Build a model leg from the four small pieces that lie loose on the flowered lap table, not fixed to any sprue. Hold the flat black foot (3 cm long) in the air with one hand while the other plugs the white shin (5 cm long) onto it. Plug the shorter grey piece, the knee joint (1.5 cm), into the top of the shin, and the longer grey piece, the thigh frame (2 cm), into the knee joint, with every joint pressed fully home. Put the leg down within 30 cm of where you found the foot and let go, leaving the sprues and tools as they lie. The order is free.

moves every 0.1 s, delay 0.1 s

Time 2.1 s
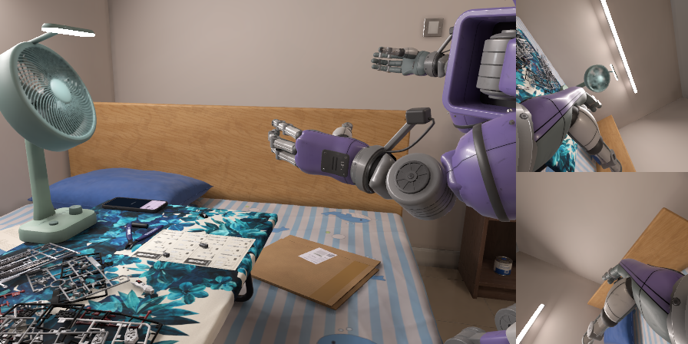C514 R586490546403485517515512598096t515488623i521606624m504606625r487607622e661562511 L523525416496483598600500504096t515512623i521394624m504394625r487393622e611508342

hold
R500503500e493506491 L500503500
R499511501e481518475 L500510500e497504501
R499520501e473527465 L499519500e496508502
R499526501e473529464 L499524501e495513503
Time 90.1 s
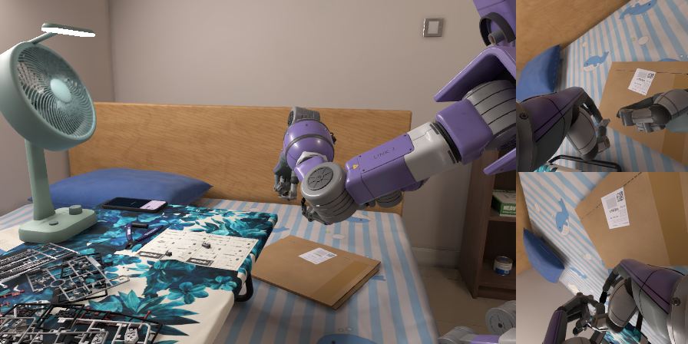C514 R532588516404475515478595521015t517526607i517567608m506544568r490541560e637542534 L522588513491590458527462412001t517465606i519444608m507456565r490458558e537561443

Lm500500502
L500500499t500497499r500500501
hold
hold
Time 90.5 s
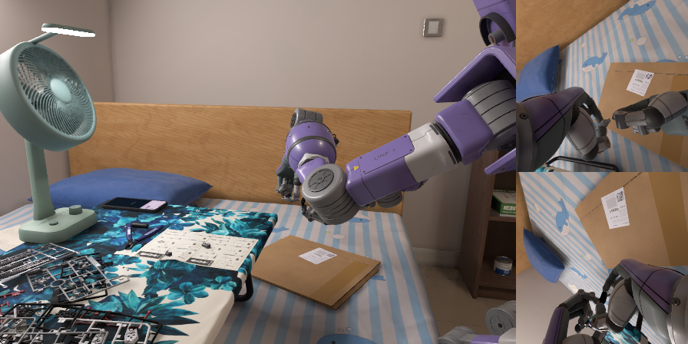C514 R532588516404475515478595521015t517526607i517567608m506544568r490541560e637542534 L524589513491590458527462412001t518466606i519444608m507456567r490458559e538562443

hold
L501500501498501503500
L501500501496502505500
L502500501
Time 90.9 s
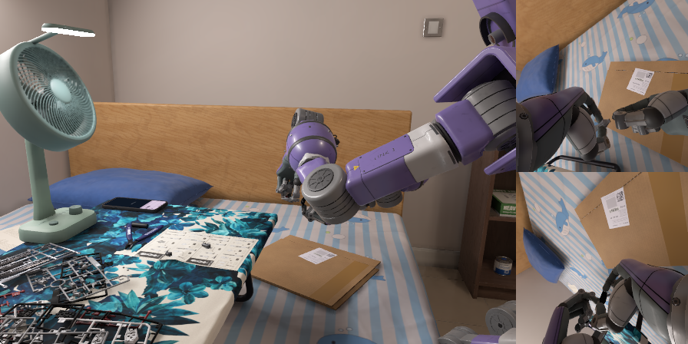C514 R532588516404475515478595521015t517526607i517567608m506544568r490541560e637542534 L524589513488589457527461412001t518466606i519444608m507456567r490458560e538561443

L502501500
hold
hold
hold
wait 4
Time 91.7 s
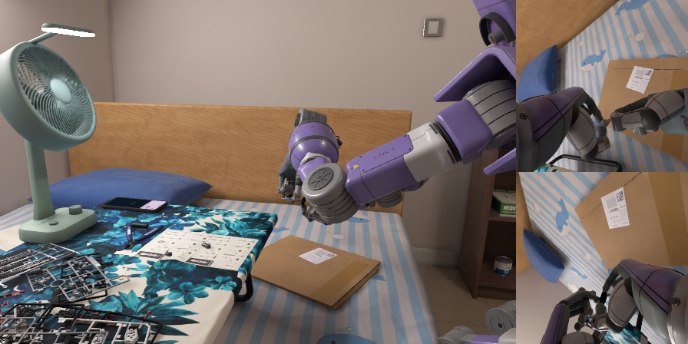C514 R532588516404475515478595521015t517526607i517567608m506544568r490541560e637542534 L524589513486588455527460412001t518466606i519444608m507456567r490458560e538561444

hold
L500499501
hold
L501500501
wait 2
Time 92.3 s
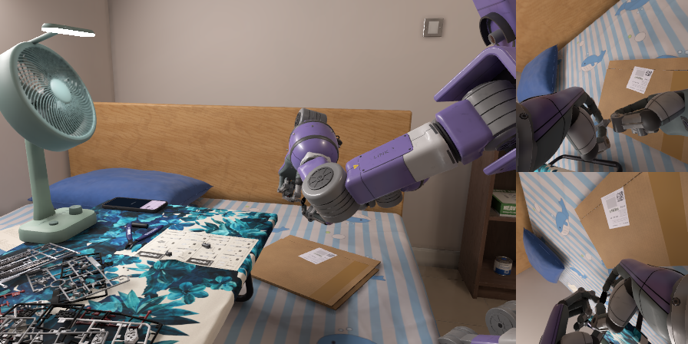C514 R532588516404475515478595521015t517526607i517567608m506544568r490541560e637542534 L524589514486588455527460412001t518466606i519444608m507456567r490458560e538561445

hold
hold
hold
Rt499501499 L501500500
hold
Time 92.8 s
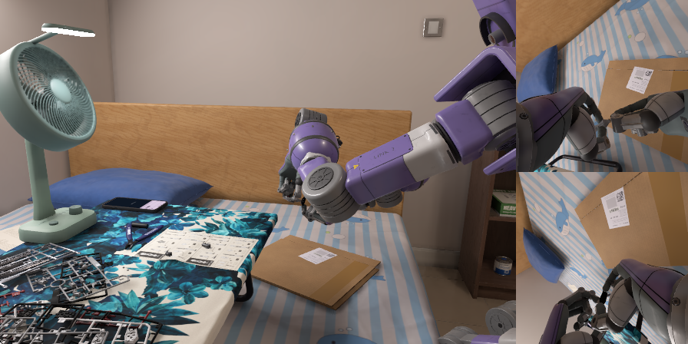C514 R532588516404475515478595521015t517526607i517567608m506544568r490541560e637542534 L524589514486588455527460412001t518466606i519444608m507456567r490458560e538561445

L502500500
hold
L501501500
L501501500
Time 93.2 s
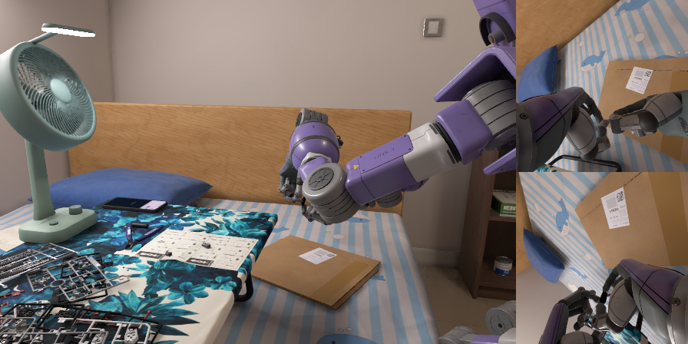C514 R532588516404475515478595521015t517526606i517567608m506544568r490541560e637542534 L525589514486588455527460412001t517466606i519444608m507456567r490458560e538561445

hold
hold
L501500500
Rt499502499i501495498 Lt501496499i500503498
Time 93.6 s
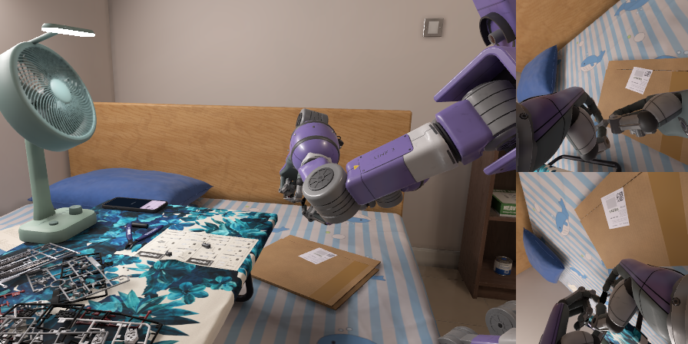C514 R532588516404475515478595521015t517526606i517567608m506544568r490541560e637542534 L525589514486588455527460412001t517466606i519444608m507456567r490458560e538562445

Rm500500499 L502500500
Rt499503499r500501499 Li500504498m500500499r500500499
Rm500501498r500501498
L502501501t502496498m500500498r500500498
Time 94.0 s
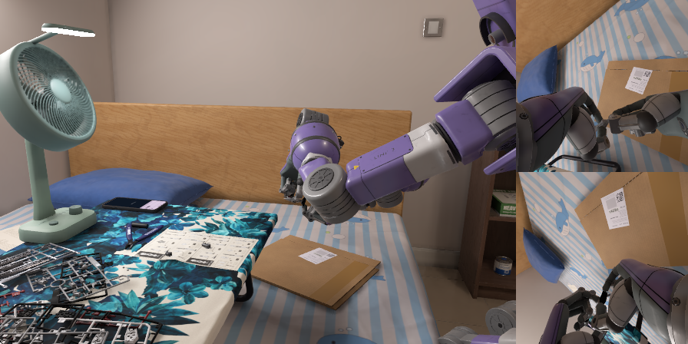C514 R532588516404475515478595521015t517526606i518567608m506544567r490542560e637542534 L526589514486588455527460412001t517465607i518443608m507456567r490458560e538562445

Rt500504498i501494498m500501498r500501498 Lt502495497i501505497m500500498r500499498
Rt500505498i501493498m500500498r500501498 Lt502494497i501506497m500500497
Ri501492497m500500498 L501500500t502493497m500499498r500499498
Rt499506498m500500498 Lt502493497i502507496
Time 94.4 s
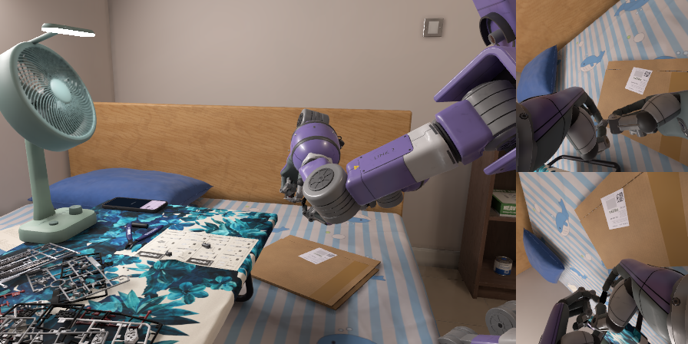C514 R532588516404475515478595521015t517526606i518567608m506545565r490543557e637542534 L526590514486588455527460412000t517465606i519444608m507456564r490457557e538562445

Rr500500499 Lt502492496i502508495
Lt502490495i502510494m500500499
L502501500
L503501500
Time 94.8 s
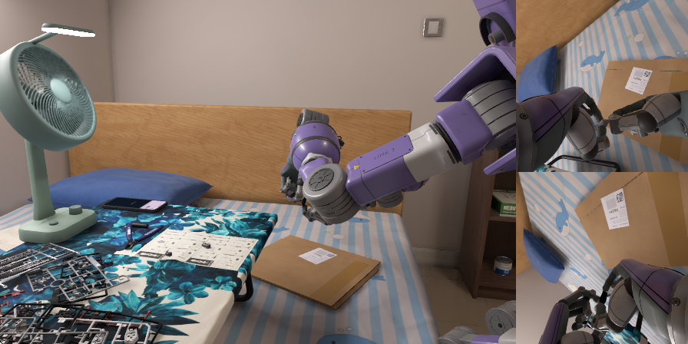C514 R532588516404475515478595521015t517526606i518567608m506545563r490543556e637542534 L526590514486588455527460412000t517464606i519444607m507455563r490457556e538562445

hold
L504500501
L504501501
hold
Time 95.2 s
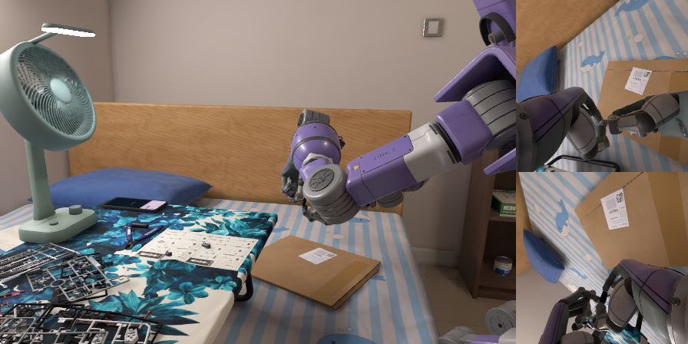C514 R532588516404475515479595521015t517526606i518567608m506545563r490543556e637542534 L526590514486588455527460412000t517464606i519444607m507455563r490457556e538562445

hold
hold
L502501500500500498500
L502501500500500496500
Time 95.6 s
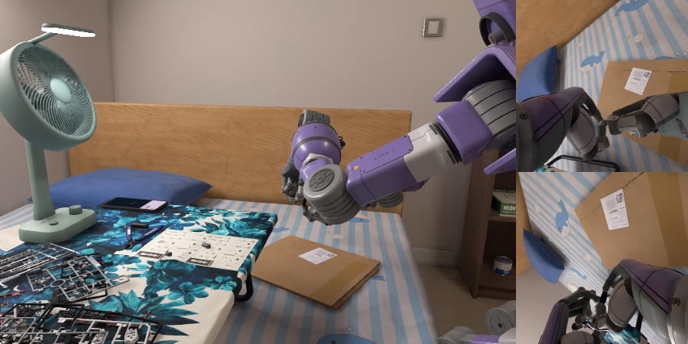C514 R532588516404475515479595521015t517526606i518567608m506545563r490543556e637542534 L527590514487588455527460412000t517464606i519444607m507455563r490457556e538562445

L502502500500501495500
L503502501501501495500
hold
L504501500
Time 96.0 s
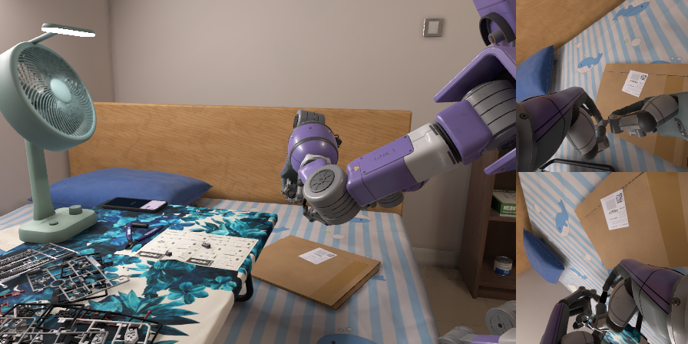C514 R532588516404475515479595521015t517526607i518567607m506545563r490543556e637542534 L527590514492590456524459412000t517464606i519444607m507455563r490457556e539562445

hold
hold
hold
L501500501
L499500500
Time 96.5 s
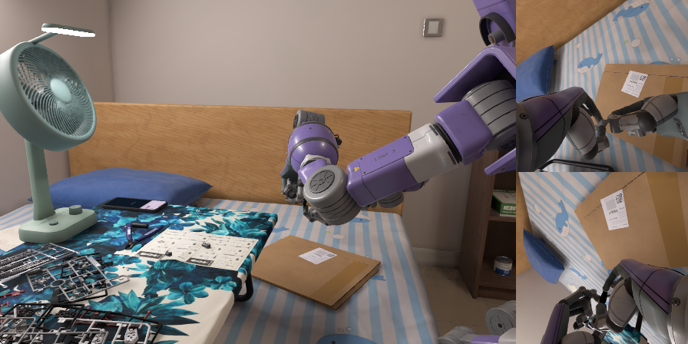C514 R533588516404475515479595521015t517526607i518567607m506545563r490543556e637542534 L527590514493590456524459412000t517464606i519444608m507455563r490457556e539562444

Rt500507497 L498499500
L497499500
L497499500
L497499500
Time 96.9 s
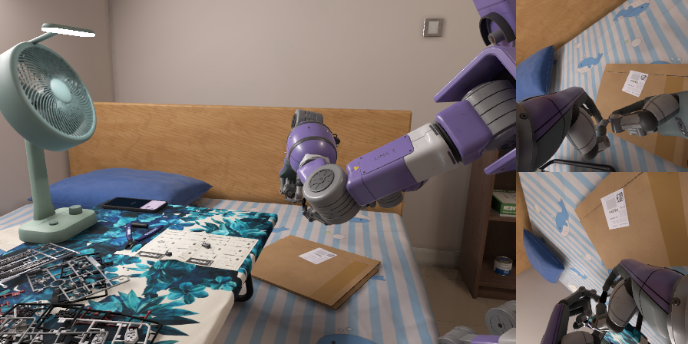C514 R532588516404475515478595521015t517526607i518567608m506545563r490543556e637542534 L526590514493590456524459412000t518464606i519444607m507455563r490457556e538562444

Rt500505498i501494499 L498500500t502494497i501507496
Rt500503498i500496499 Lt502496499i501504498
Rm500500501r500500501 Lt501496499
Rm500500502r500499502
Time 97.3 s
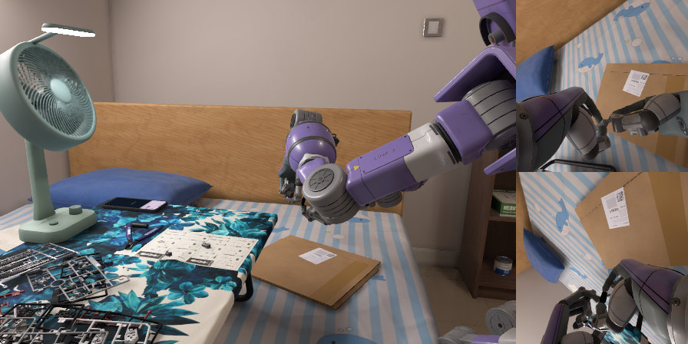C514 R532588516404475515478595521015t517526607i518567608m506545563r490543556e637542534 L525590514492590456524459412000t519465606i519444607m507455563r490457556e538562444

Rt500503498i501494498 Lt501493497i501506497
Rt500504498i501493498m501500500r500499500 L499500500t501492496
Rm500500499r500501499 Lt501493497
Rt500502498i501495498 L499500500t501495498i501504498
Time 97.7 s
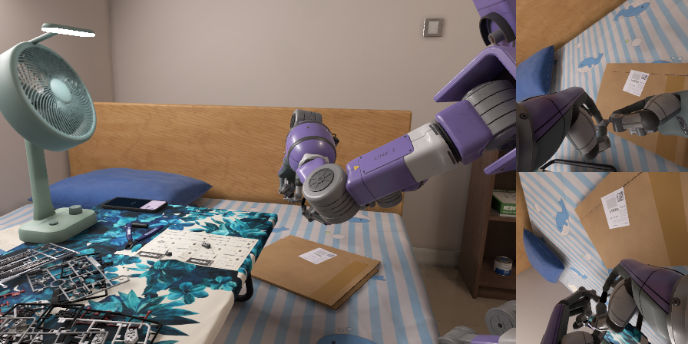C514 R532588516404475515478595521015t517526606i517567609m507545564r490542557e637542534 L525590514492590456524459412001t519465606i519444607m507455563r490457556e538562444

Rt500503499i501494498 L499500500t501494498i501505498
Rt500504498i501493497 Lt501493497i501506497
L499500500t501492496i501507496
Rt500506497i501492496m500500499r500500499 Lt501491496
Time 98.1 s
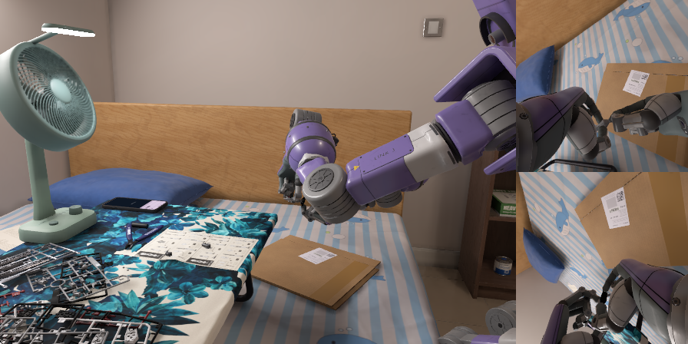C514 R532588516404475515478595521015t517526607i517567609m506545564r490543557e637542534 L525590514492590456524459412001t519466607i519445607m507455563r490457556e538562444

Lt501489495i502508495
Rt500505498i501494497
Rt500502499i500498499r500500501
Rt500499500i500501500m500500501r500500501 Lt501493497i500506497
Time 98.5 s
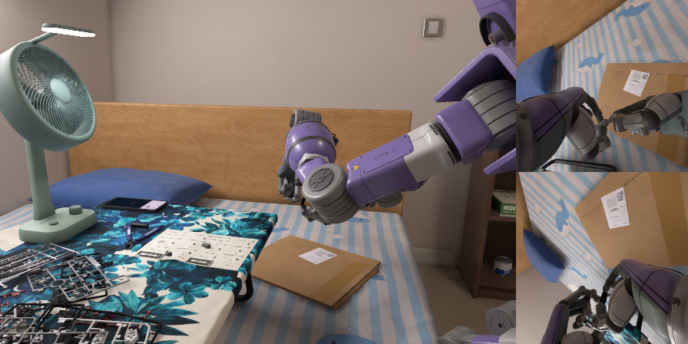C514 R532588516404475515478595521015t517526607i517567608m506545563r490543556e637542534 L525590514492590456524459412000t519465606i521445607m507455563r490457556e538562444

Rt500498500 Lt501496498i499504498
Rt500497500i500502500
Rt500497500i500503500
Rt499496500i499506500m500500502r500499501 Lt500495498i500504498
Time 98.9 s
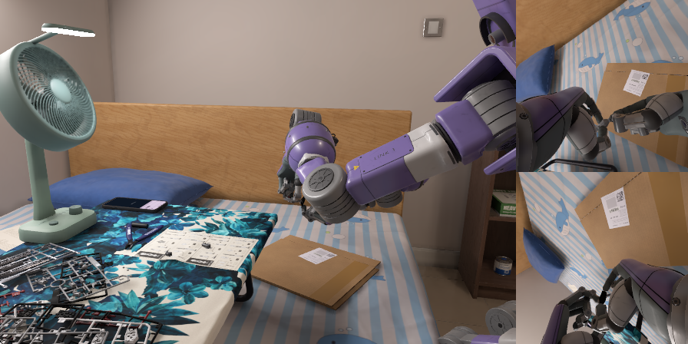C514 R532588516404475515478595521018t517524607i517569609m506545564r490543557e637542534 L525590514492590456524459412001t519466607i519444607m507455563r490457556e538562444

Rt500497500i500504500m500499505r500498505
Ri500502499m500500506r500499505
Ri500500499m500500506r500499506
Rm500500505r500499505
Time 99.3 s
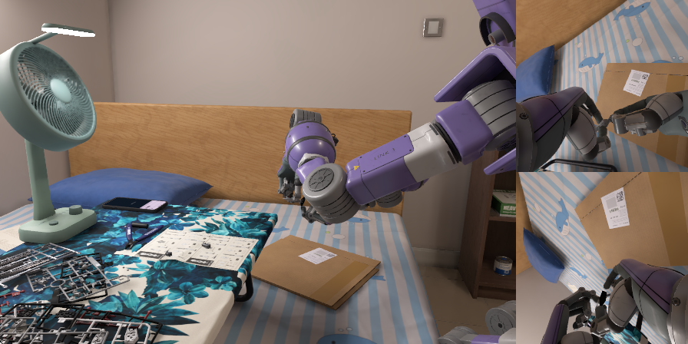C514 R532588516404475515478595521023t516521607i517573608m506544569r490541561e637542534 L525590514492590456524459412001t518466607i519444607m507455563r490457556e538562444

Rm500499504
hold
Rr500500501
Rm500500501
R501500500
R507502500
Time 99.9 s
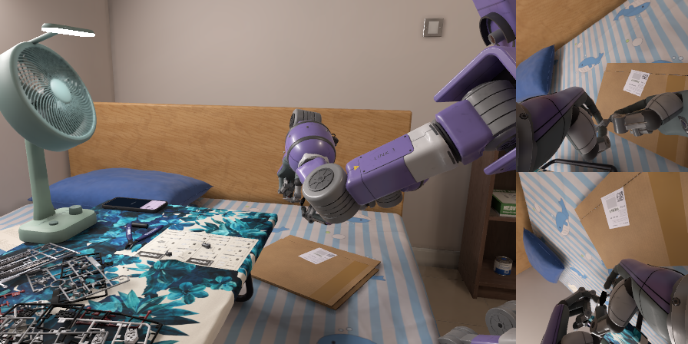C514 R532588516404475515478595521023t517521607i517573608m506543574r490540566e637542534 L525590514492590456524459412001t518466607i519444607m507455563r490457556e538562444

R515504500 L499499500
R523505499e521511510 L496493499
R529504500e527514512 L492487498500500502500
R537500502 L491485496501503506500
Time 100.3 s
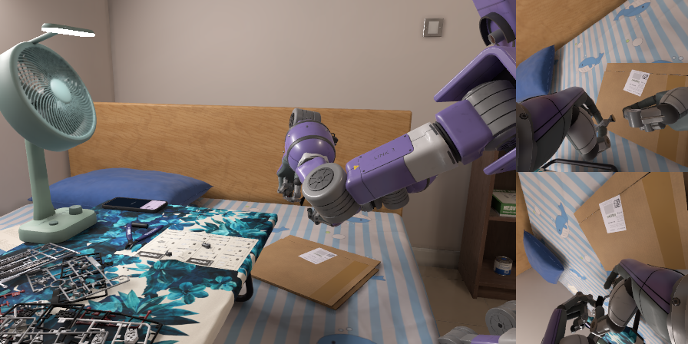C514 R537589516404475515479595521023t517521607i517573608m506543574r490540566e641544536 L524589514492590456524459412001t518466607i519444607m507455563r490457556e538561444

R543495504 L491486494503507512500
R546492505 L492487491504509517500
R548491505 L492488489505511520500
R547491505 L492489488506512522500t501494497
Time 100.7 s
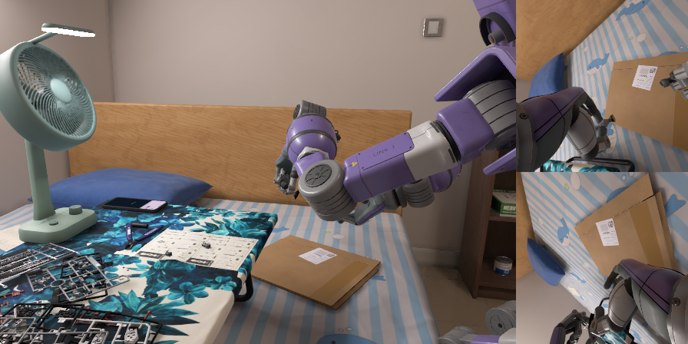C514 R555588517404475515479595521023t517521607i517573608m506543574r490540566e656545544 L520582511474588461523466409001t518466607i519444607m507455563r490457556e535559440

R543492505e538491512 L492488487506512523500t501493497i501505498
R539493505e534492509 L491488487506513524500t500492496i501506497
R533494504e531494506 L490489487506513524500t501491496i502507496
R526495503 L488492484506513524500t500492496i501506496
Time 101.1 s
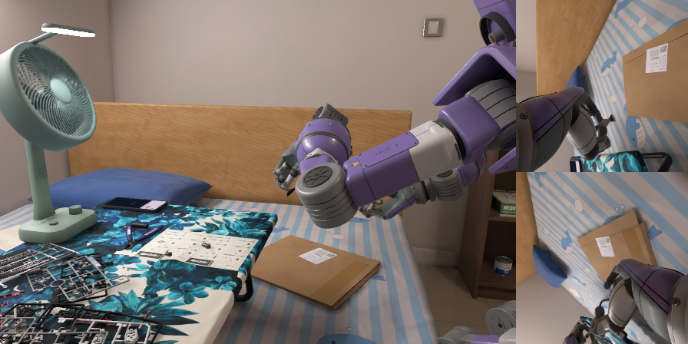C514 R574584519404475515479595521023t517521607i517573608m506543574r490540566e672541549 L515577507440577476514481403000t518465606i519444608m507455563r490457556e532557426

R518496502 L486493482506512523500t501494497i501505497
R510499501 L481496479506512523500t501496498i500504498
L478498478506512524500
L477499477506513524500
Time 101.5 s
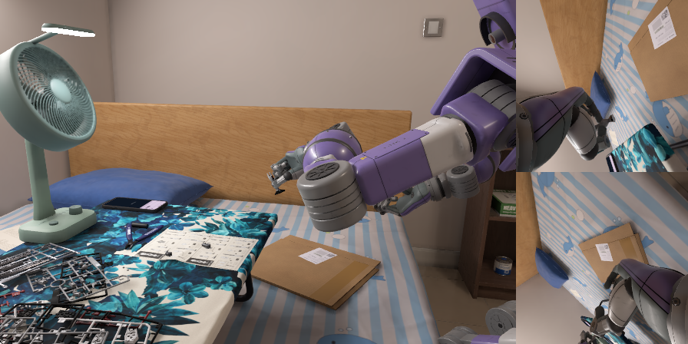C514 R582583520404475515478595521023t517521607i517573608m506543574r490540566e680540550 L507573500414552496500493400000t518465606i519444607m507455563r490457556e531550406

L477499476505513524500
L478501479505512521500t500494497i501505497
R500500500 L480505482505511519500t500493497i501506497
L484513489503507513500t500492496i501507496
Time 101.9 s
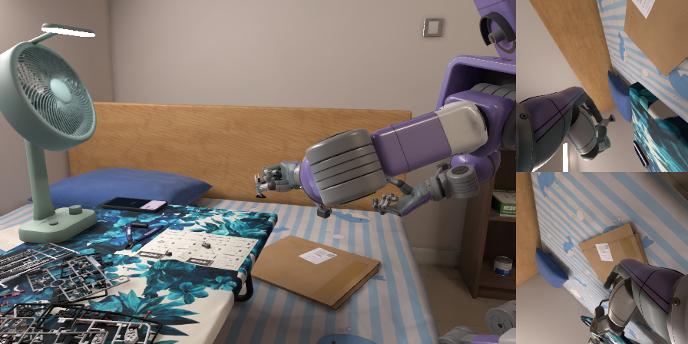C514 R582583520404475515478595521023t517521607i517573608m506543574r490540566e680540550 L499571492404524513486497401001t518465606i519444607m507455563r490457556e532534390

L488519496501503506500t501491496i501508496
L491518500t501492497i501507497
L495513501t501496498i501504498r499500499
L498507501
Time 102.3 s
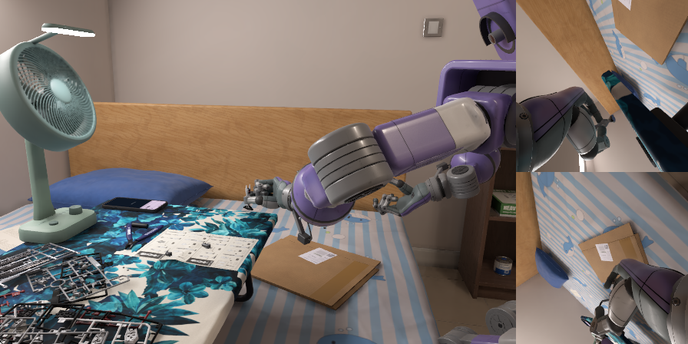C514 R582583520404475515478595521023t517521607i517573608m506543574r490540566e680540550 L492578488403508523477498403000t517465606i519444607m507455563r490457556e533535388

hold
Lt501495498
hold
hold
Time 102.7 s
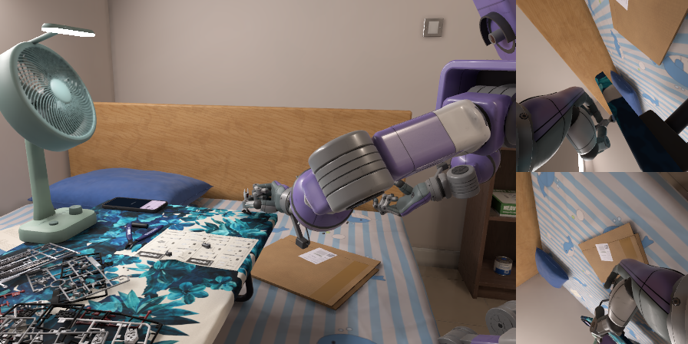C514 R582583520404475515478595521023t517521607i517573608m506543574r490540566e680540550 L491580488403508522477498403001t518465606i519444607m507455563r489457555e533537388

hold
L500503500503500501500
L500505500505500501500
L500506500504500500500
L500504500
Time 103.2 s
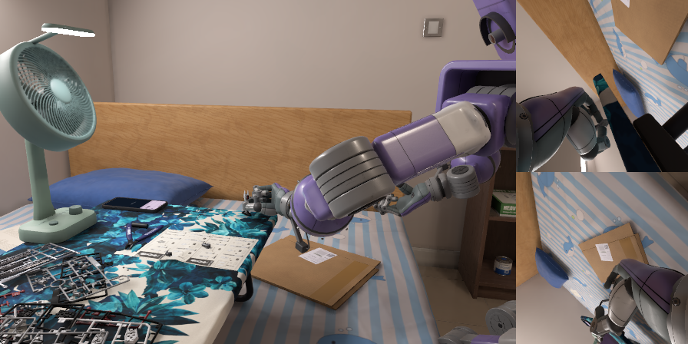C514 R582583520404475515478595521023t517521607i517573608m506543574r490540566e680540550 L491581488403506523477502403001t518465606i519444607m507455563r489457555e534539388

L500503500
hold
L500501500
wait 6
Lt501494497
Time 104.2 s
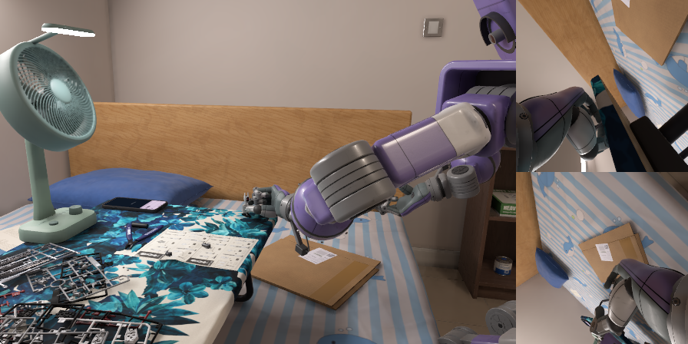C514 R582583520404475515478595521023t517521607i517573608m506543574r490540566e680540550 L491582488403506523477503403001t518465606i519444607m507455563r489457555e534541388

Lt502493497i501506497
Lt501492496i501507496
hold
Lt502491496i502508496
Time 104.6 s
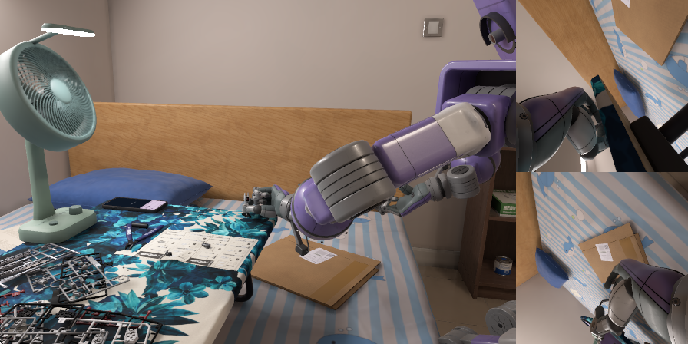C514 R582583520404475515478595521023t517521607i517573608m506543574r490540566e680540550 L491582488403506523477503403000t518465606i519444607m507455563r489457555e534541388

Lt501493497i501506497
Lt501496498i500504498
Lt501495498i500505497
Lt501496499i501504498
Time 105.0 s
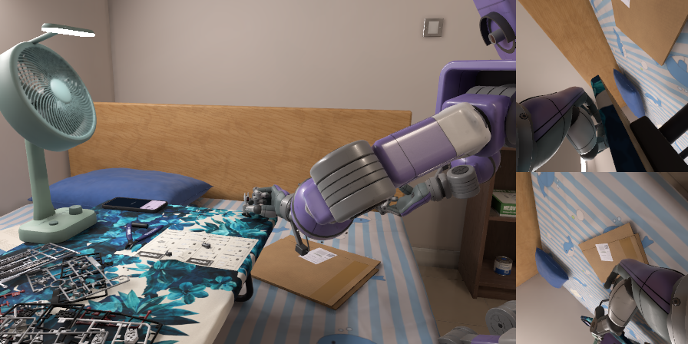C514 R582583520404475515478595521023t517521607i517573608m506543574r490540566e680540550 L491582488403506523477503403000t518465606i519444608m507455563r489457555e534540388

hold
hold
Lt501495498
Lt502494497i501505497
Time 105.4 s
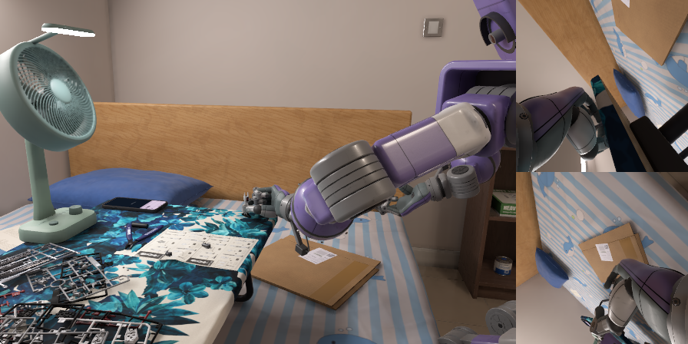C514 R582583520404475515478595521023t517521607i517573608m506543574r490540566e680540550 L491582488403506523477503403001t518465607i519444608m507455563r489457555e534541388

Lt502493497i501506497
Lt502492496i501507496
Lt501491496i501508496
Lt502490495i502509495
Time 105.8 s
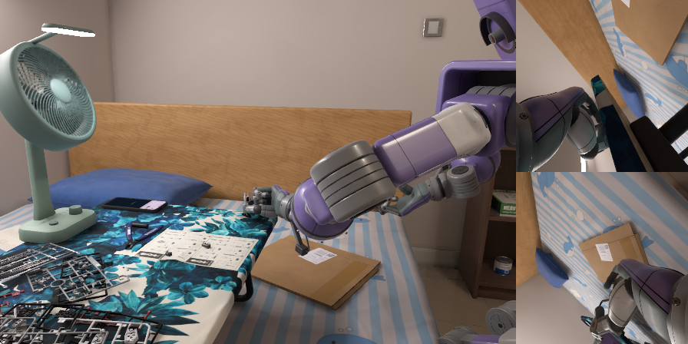C514 R582583520404475515478595521023t517521607i517573608m506543574r490540566e680540550 L491582488403506523477503403000t518465606i519444607m507455563r489457555e534541388

hold
hold
hold
hold
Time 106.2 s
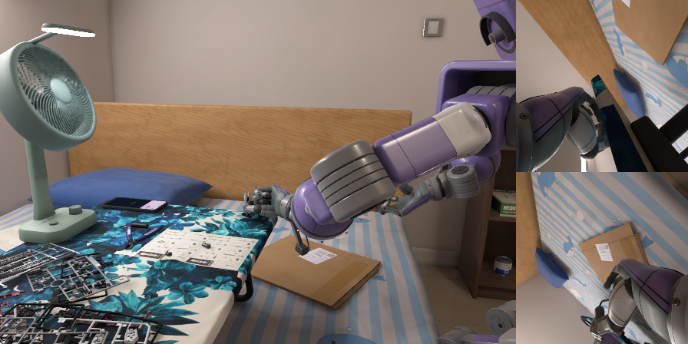C514 R582583520404475515478595521023t517521607i517573608m506543574r490540566e680540550 L491582488403506523477503403000t518464606i521444608m507455563r489457555e534540388

hold
hold
hold
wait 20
Lt503490496i500510494
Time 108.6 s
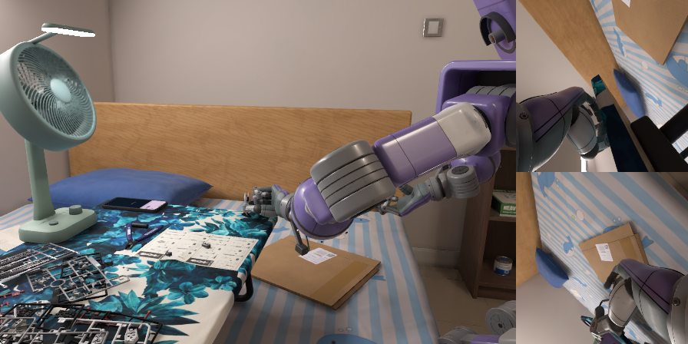C514 R582583520404475515478595521023t517521607i517573608m506543574r490540566e680540550 L491582488403506523477503403000t518464606i521444608m507455563r489457555e534540388

hold
hold
hold
hold
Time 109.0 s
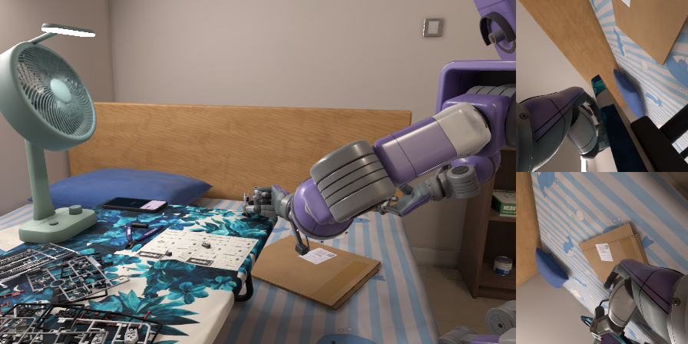C514 R582583520404475515478595521023t517521607i517573608m506543574r490540566e680540550 L491582488403506523477503403000t519464606i520444607m507455563r489457555e534540388

hold
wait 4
Lt501493497i500507497
Lt500498499i500502499
Lt500501500i500499500
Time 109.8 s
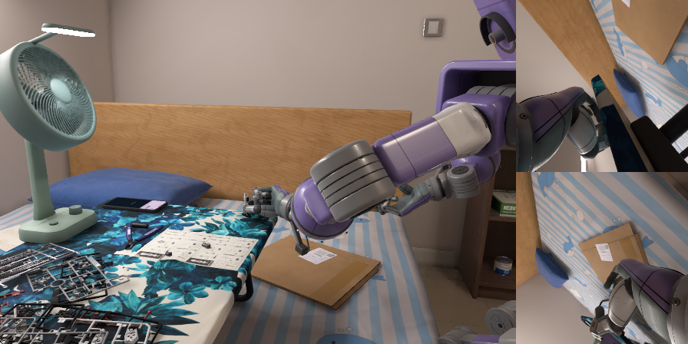C514 R582583520404475515478595521023t517521607i517573608m506543574r490540566e680540550 L491582488403506523477503403000t519464607i520444607m507455563r489457555e534540388

Lt500502500
Li500498499
Lt500502500i500498500
Lt500507501i499492500m500501503r500501503
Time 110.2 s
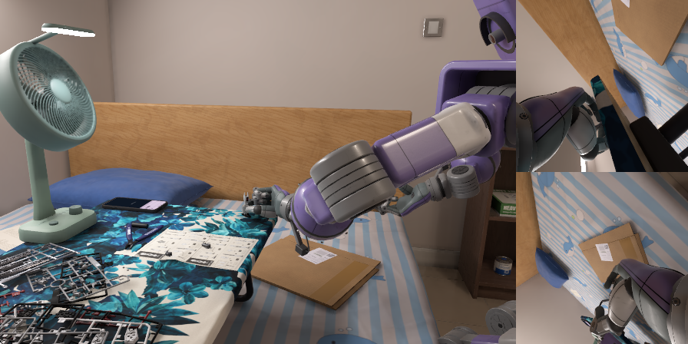C514 R582583520404475515478595521023t517521607i517573608m506543574r490540566e680540550 L491582488403506523477503403003t518467607i520442608m507455563r489457555e534541388

Lt500508500i499491500m500501507r501502506
Lt499505500i498493500m500502507r501502508
Lt499501499i498498500m500501507r501502506
Lm499500505r500501505
